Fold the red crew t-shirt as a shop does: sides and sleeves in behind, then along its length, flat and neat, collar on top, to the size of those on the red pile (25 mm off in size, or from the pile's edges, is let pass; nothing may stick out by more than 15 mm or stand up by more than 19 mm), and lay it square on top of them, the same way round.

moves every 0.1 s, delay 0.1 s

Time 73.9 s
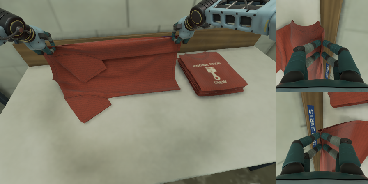C549 R553579411490572568510569428000t518489628i519506626m481509630r481493631e587525302 L405578389490573568490431572002t518508631i519490631m481487630r481505631e397543275 E491549

R502503485499500499500 L502503485499500500500
R502504482498500499500 L503504482498500500500
R502506480497500499500 L503506480498500499500
R503509479 L503509479497500499500
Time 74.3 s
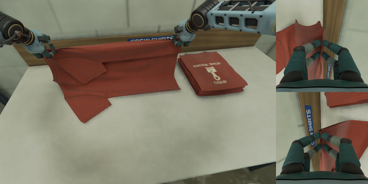C549 R554580406490574567510568427000t518489628i519506626m481510630r481493631e589523301 L405580384490574567489432573002t518508631i519490631m481487630r481505631e394543273 E491549

R504512479497500500500 L503512479497500499500
R504514479497499500500 L503515479497500500500
R503516480497499500500 L503516480497500500500
R503517481497500499500 L503517481497500500500
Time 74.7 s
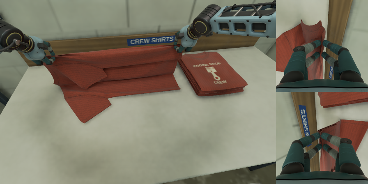C549 R555584400490576565511565425000t518489628i519506626m481510630r481493631e593522298 L406584377490576565489435575002t518508631i519490631m481487630r481505631e391544268 E491549

R503517481 L503517482
R503517481498500499500 L503518482498500499500
R503517481498500500500 L503518482498500499500
R503518482497500500500 L503517482498500499500
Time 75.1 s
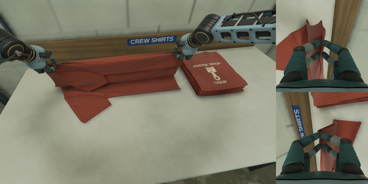C549 R556590393491577563512563423000t518489628i519506626m481510630r481493631e596521296 L407591372490577563488437577002t518508631i519490631m481487630r481505631e388546265 E491549

R503518482 L503517482497501500500
R503518482497500500500 L503518482
R503517481 L502517481497500500500
R503517481497500499500 L503517481
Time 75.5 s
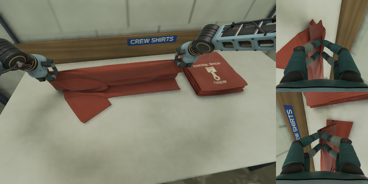C549 R556597388491579560511561422000t518489628i519506626m481510630r481493631e598521295 L408597366491579560489439578002t518508631i519490631m481487630r481504631e385548261 E491549

R503517481 L503516481497500499500
R503517481497500499500 L503517481497500499500
R503517481497500500500 L503517482497500499500
R503516481497500500500 L503517481497500500500
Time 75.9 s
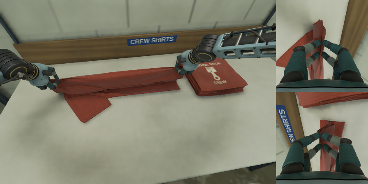C549 R557603382492581558512559420000t518489628i519506626m481510630r481493631e600522293 L409603359491581558488442580002t518508631i519490631m481487630r481504631e383549258 E491549

R503516481497500500500 L503516481497500500500
R503516481497500499500 L502516481497500500500
R503517481497500499500 L502516481497500499500e496500494
R503517481497500499500 L503517482497500499500
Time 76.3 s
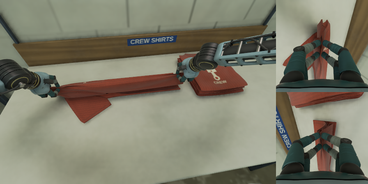C549 R558609376492583555512556418000t518489628i519506626m481510630r481493631e602523292 L410609353491583555488444582002t518508631i519490631m481487630r481504631e382551255 E491549

R503515483497500500500 L502515483497500499500
R503513484497500500500 L503514484
R503511487 L502511487498500500500
R502510488498500500500 L502509489498500500500
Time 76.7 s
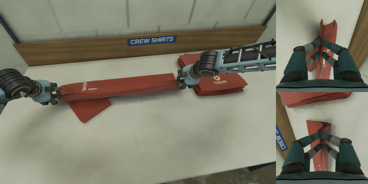C549 R559614370492585553512553416000t518489628i519506626m481510630r481493631e603524292 L411615348492585553487447584002t518508631i519490631m481487630r481504631e381551252 E491549

R501507491 L501507491
R501505493 L501505493
hold
hold
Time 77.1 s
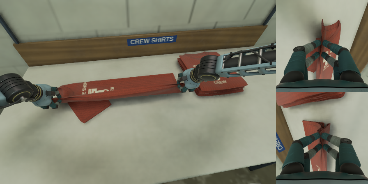C549 R559617367492585551512552415000t518489628i519506626m481510630r481493631e604525292 L411617345492586551487448585002t518508631i519490631m481487630r481504631e380552251 E491549

hold
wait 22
R500501497499500499500 L500500497
R501502495 L501501495499500500500
R501503492 L501503493
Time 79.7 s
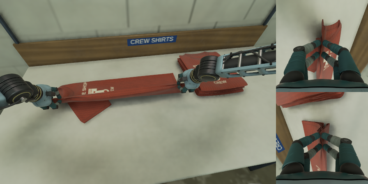C549 R559617367493586551512551415000t518489628i519506626m481510630r481493631e604525292 L411617345492586551487448585002t518508631i519490631m481487630r481504631e380552251 E491549

R502503491499500500500 L501504491
R502504488 L502504488499500500500
R502505486498499500500 L502505486
R502506485 L502506485498500500500
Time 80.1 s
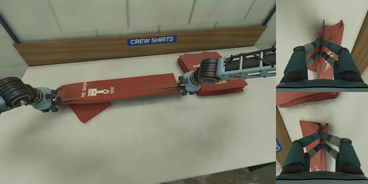C549 R560619364493586550513550415000t518489628i519506626m481510630r481493631e605525291 L412619342492586550487449585002t518508631i519490631m481487630r481504631e380552249 E491549

R503506485498500500500 L502506485
R503507485498500500500 L502506485498500499500
R503507485498500499500 L503507484498501499500
R503507484498500499500 L503507484
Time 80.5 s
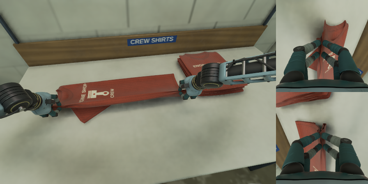C549 R561621359493587548513549414000t518489628i519506626m481510630r481493631e607525289 L412621337493587548487451586002t518508631i519490631m481486630r481504631e379553247 E491549

R503507485498500499500 L502507484498500500500
R502507484 L502506485498500500500
R502507485498500500500 L502506485498500500500
R502506486498500500500e506505496 L502505487498500500500
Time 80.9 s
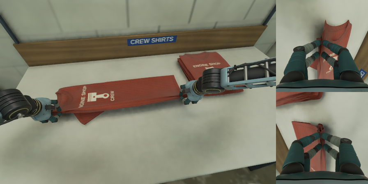C549 R561624354493588546513547413000t518489628i519506626m481510630r481493631e608526288 L413624332493588546487453587002t518508630i519490631m481486630r481504630e378554244 E491549

R503504488 L502505488
R502503491 L502504491
R501502493499500500500 L501503493499500500500
R501501496 L500501496
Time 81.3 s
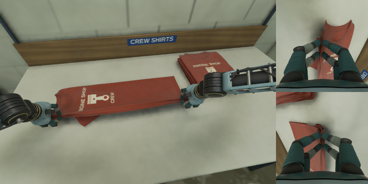C549 R562625350493589545513545412000t518489628i519506626m481510630r481493631e610528287 L414625328493589545487454588002t518508630i519490631m481486630r481504630e378554242 E491549

hold
hold
R500500499
hold
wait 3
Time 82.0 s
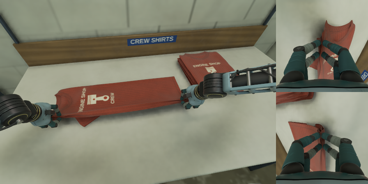C549 R562626350493589544513545412000t518489628i519506626m481510630r481493631e611528287 L414626328493589544487455588002t518508630i519490631m481486630r481504630e378554242 E491549

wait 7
R500498501 L500498501
R500496503501500500500 L500496503
R499493507 L499493506501500500500
R499491509502500500500 L498491509502500500500
R498489513502500500500 L498489513
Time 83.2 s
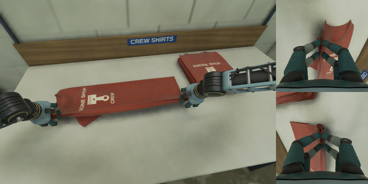C549 R562624352493589545513545412000t518489628i519506626m481510630r481493631e610527287 L413624329493589545487455588002t518508630i519490631m481486630r481504630e378554242 E491549

R498487515502500500500 L498487516503500500500
R498484518503500500500 L498484519503500500500
R497481521503500501500 L497482521503500501500e502492512
R497480522504500501500 L496480522503500501500e503492512
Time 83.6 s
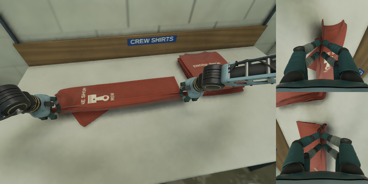C549 R561620357493588547514548413000t518489628i519506626m481510630r481493631e608525288 L413620335493588547487452587002t518508630i519490631m481486630r481504630e378553245 E491549

R496479522504500501500 L497479522503500501500
R497479522 L496479521504500500500
R497478522503500500500 L497479521504500500500
R497478522503500501500 L497478521504500501500
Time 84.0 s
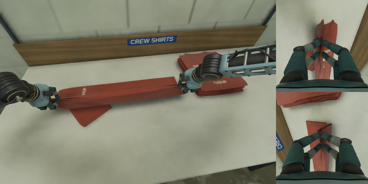C549 R560613365493586550513551415000t518489628i519506626m481510630r481493631e606523289 L411613343493586550487449585002t518508630i519490631m481486630r481504630e379551249 E491549

R497478521504500501500 L497478522503500501500
R497478521 L497477522503500501500
R497477521503500500500 L497477521503500500500
R497477521503500500500 L497478520503500500500
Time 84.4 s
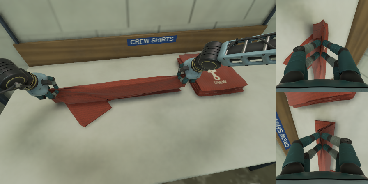C549 R559606373492584553513554417000t518489628i519506626m481510630r481493631e603521290 L410606351492584553488446583002t518508630i519490631m481486630r481504630e381550253 E491549

R497477521503500500500 L497477520503500501500
R497477520503500501500 L497477520503500501500
R497477520503500501500 L497476520503500501500
R497477519503500501500 L497476520504500500500
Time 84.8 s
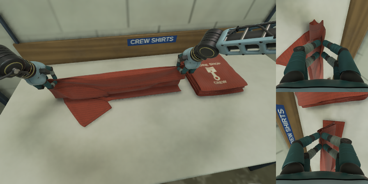C549 R557598381491583556512556418000t518489628i519506626m481510630r481493631e601520292 L409598358492583556488444582002t518508631i519490631m481486630r481504631e383548257 E491549

R497476519504500500500 L497476519504500501500
R498475518 L497475518504500501500
R498474518504500500500 L497474517
R498474517 L497474517503500500500e508489511
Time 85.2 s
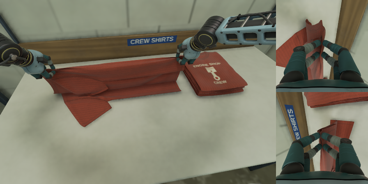C549 R556590388491581558513559420000t518489628i519506626m481510630r481493631e598519293 L408590365492581559488441580002t518508631i519490631m481486630r481504631e385546261 E491549

R498474516503500501500 L497474516503500501500e509489513
R498473516503501501500 L498473516503500501500
R498473515 L498473515503500501500
R498475513503500500500 L498474513
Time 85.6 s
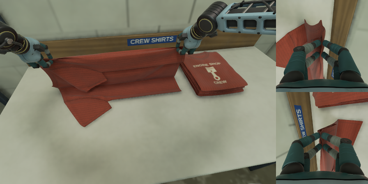C549 R556581394491579561512561422000t518489628i519506626m481510630r481493631e596519294 L407581372491579561489439578002t518508631i519490631m481487630r481504631e388543265 E491549

R498477511 L498477511503500500500
R499480509503500500500 L499480508
R499483506 L500483506
R500487504 L499486504502500501500
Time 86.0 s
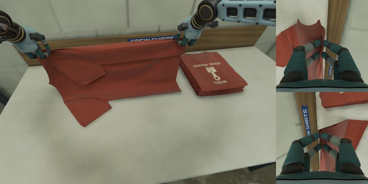C549 R555574398491577563512563423000t518489628i519506626m481510630r481493631e594518295 L407574376492578562489437577002t518508631i519490631m481487630r481504631e390540267 E491549

R500490502 L499490503
R500493501501500500500 L499494501
hold
hold
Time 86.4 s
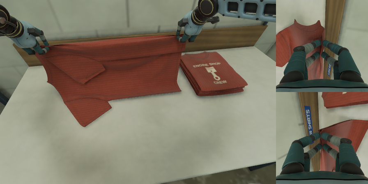C549 R555571399491577563512564424000t518489628i519506626m481510630r481493631e593518295 L406571377491577563489436576002t518508631i519490631m481487630r481504631e391539269 E491549

hold
hold
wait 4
R501500497 L501499497
R502501495 L501500495500499500500
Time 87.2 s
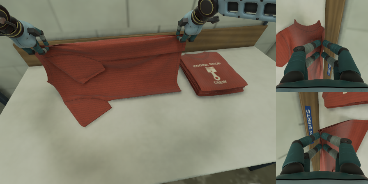C549 R555570399491577564512564424000t518489628i519506626m481510630r481493631e593517295 L406571377491577563489436576002t518508631i519490631m481487630r481504631e391539269 E491549

R502503492499500500500 L502502492
R502505490 L502505490499499500500
R502508487498500500500 L502507487
R503510486 L502510486498500500500
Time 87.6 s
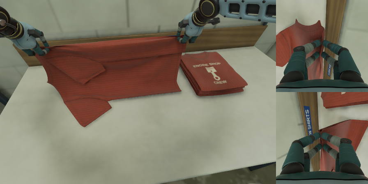C549 R555572398491577563512564424000t518489628i519506626m481510630r481493631e594517294 L407571375490577563488436576002t518508631i519490631m481487630r481504631e390540267 E491549

R503512483 L503512483
R503513482498500500500 L503513482498500499500
R503515480 L503514481498500499500
R504516481497500500500 L502515481498500499500
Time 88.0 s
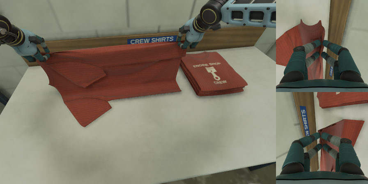C549 R556576393491578562512562423000t518489628i519506626m481510630r481493631e597517292 L408576370490578562488438577002t518508631i519490631m481486630r481504631e388541264 E491549

R503516481 L502516481498500500500
R503517482498500499500 L503517481498500500500
R503517481498500499500 L503517482498500500500
R503517482 L503517482498500500500
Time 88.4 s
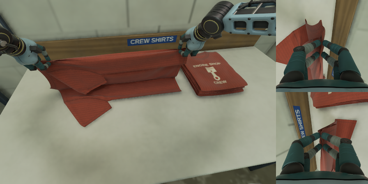C549 R557582386491580560512560421000t518489628i519506626m481510630r481493631e600517290 L408581364491580560488439579002t518508631i519490631m481486630r481504631e385543260 E491549

R503517482498500500500 L502517482498500500500
R503517482498500500500 L503517482498500500500
R503517482498500500500 L502518482
R503517482498500500500 L503518482498501499500
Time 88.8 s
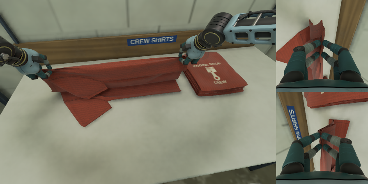C549 R558588381491581558512559420000t518489628i519506626m481510630r481493631e603517288 L409587358491581558488441580002t518508631i519490631m481486630r481504630e383545256 E491549

R503518482498500500500 L502517482
R503517482498500500500 L503517482498500499500
R503517482498500500500 L503517482498500500500
R503517482497500499500 L503517482497500500500
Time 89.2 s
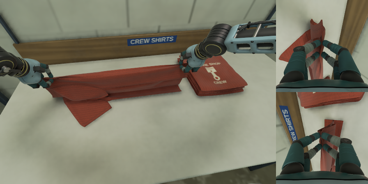C549 R558594375491582556512557419000t518489628i519506626m481510630r481493631e605518287 L410594353492582557488443581002t518508631i519490631m481486630r481504630e381547252 E491549

R503517482497500499500 L503517482497500500500
R503517482497500499500 L503518482497500499500
R503517482497500500500 L502518482497500499500
R503518482497500500500 L502517483497500500500
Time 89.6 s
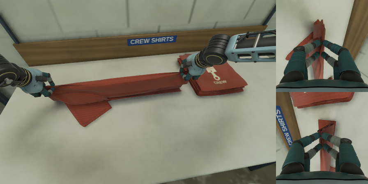C549 R559600369492584554512554417000t518489628i519506626m481510630r481493631e607519286 L411600347492584554487446583002t518508630i519490631m481486630r481504630e380549249 E491549

R503518482497500500500 L502517483497500500500
R503518482 L503517483497500500500e499500493
R503517482497500499500 L503517482
R503517482 L503517482498500499500
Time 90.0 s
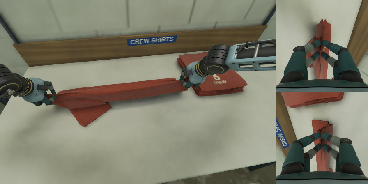C549 R560607363492586551512552415000t518489628i519506626m481510630r481493631e608521285 L412606341492586551487448585002t518508630i519490631m481486630r481504630e379550247 E491549

R503516484497500499500 L503516483497500499500
R503515485 L502515486
R502512488498500500500 L502512488498500500500
R502510489498500500500 L501510490498500500500
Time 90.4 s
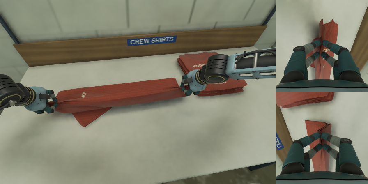C549 R561612358493587549513549414000t518489628i519506626m481510630r481493631e610523285 L413612336493587549487451586002t518508630i519490631m481486630r481504630e378551244 E491549

R502507492 L501507491
R501505493 L501505494
R501503496
hold
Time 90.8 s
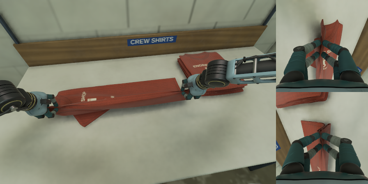C549 R562616355493588547513548413000t518489628i519506626m481510630r481493631e610524284 L413616333493588547487452587002t518508630i519490631m481486630r481504630e378552243 E491549

hold
hold
L500499498
hold
hold
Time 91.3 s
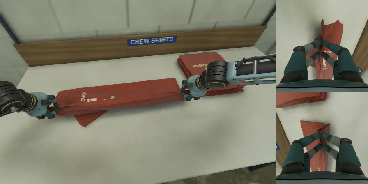C549 R562616355493588547513548413000t518489628i519506626m481510630r481493631e611524284 L413616333493588547487452587002t518508630i519490631m481486630r481504630e378552243 E491549

hold
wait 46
R500500497 L500500498499500500500
R501501496499500500500 L501501496
R501503493 L501503494
